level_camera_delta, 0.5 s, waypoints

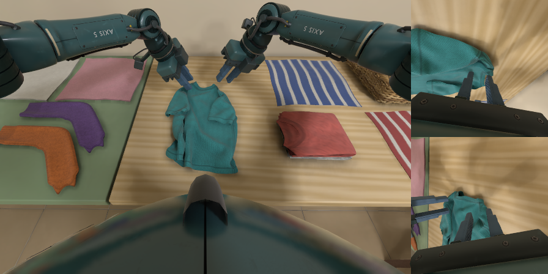R 61 364 523, -45 87 18, 85 37 37, 29. L -55 377 519, 42 89 18, 8 -23 97, 26. Base. Head 0 52. Camera 430, 0 79 62, 100 0 0

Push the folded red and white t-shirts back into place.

R536459482488520494506 L493484499500502504500 E501500
